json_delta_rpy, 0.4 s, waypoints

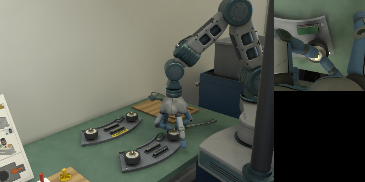R 341 139 39, 0 0 -100, -31 -95 0, 12, tips 0 -16 127, 101 0 154, 0 15 127, -102 0 154. Camera -449 787 582, 80 -49 -34, -53 -85 -4

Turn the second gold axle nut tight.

{"arm": {"position": {"x": -5.3, "y": 2.9, "z": -0.2}, "rotation": {"roll": -0.5, "pitch": -0.1, "yaw": 42.6}, "thumb": {"thumb_x": 0.0, "thumb_y": 0.3, "thumb_z": 0.0}, "index": {"index_x": 21.6, "index_y": 0.0, "index_z": -15.0}, "ring": {"ring_x": -20.3, "ring_y": 0.0, "ring_z": -14.2}}}
